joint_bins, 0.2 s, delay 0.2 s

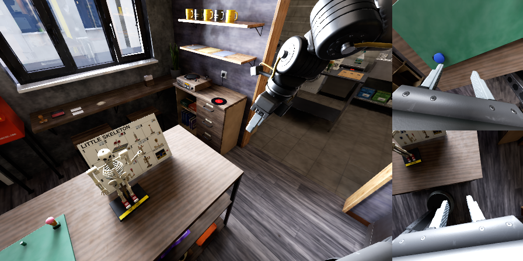R joints 144 49 -120 125 -69 24 137, 456 -298 499, 23 13 -97, 50 -87 0, 41. L joints 98 76 -131 82 -71 7 84, 320 656 162, -23 1 -97, -20 -98 4, 64. Torso joints 920. Base. Camera 133 -22 787, 75 -20 -63, -26 -97 0

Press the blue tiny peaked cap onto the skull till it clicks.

128 128 128 128 128 128 128 95 97 121 136 101 146 140 115 147 128 128 128 128
